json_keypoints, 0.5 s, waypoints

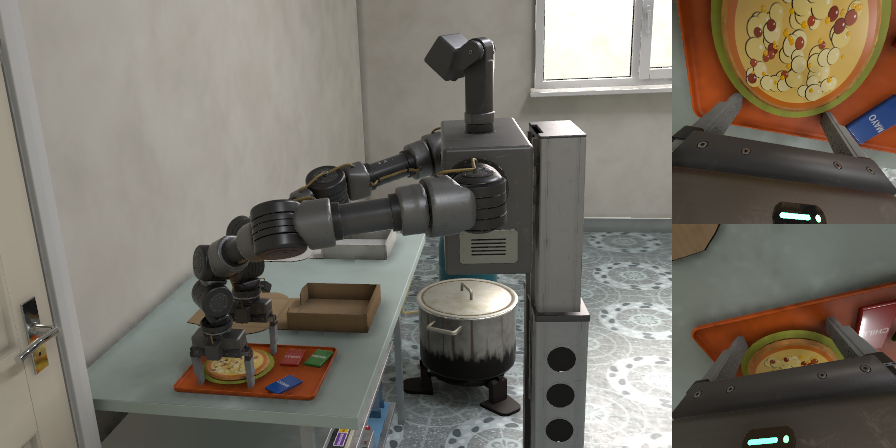R 609 46 18, 1 11 -99, -99 10 0, 110. L 627 203 18, -1 -7 -100, -99 11 0, 110. Base. Camera 148 1584 804, 14 -95 -29, -99 -13 -7
{"right": {"points": [607.4, 33.2, 136.9, 673.3, 39.8, 17.6, 544.2, 53.0, 17.6]}, "left": {"points": [627.3, 211.6, 138.1, 562.3, 210.5, 18.2, 691.1, 196.3, 18.5]}, "base": [0.0, 0.0, 0.000]}

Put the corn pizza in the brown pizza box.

{"right": {"points": [608.3, 41.0, 137.7, 674.2, 46.8, 18.4, 545.2, 60.3, 18.3]}, "left": {"points": [626.7, 205.5, 138.5, 561.7, 204.4, 18.6, 690.5, 190.3, 18.9]}, "base": [0.1, 0.0, 0.000]}
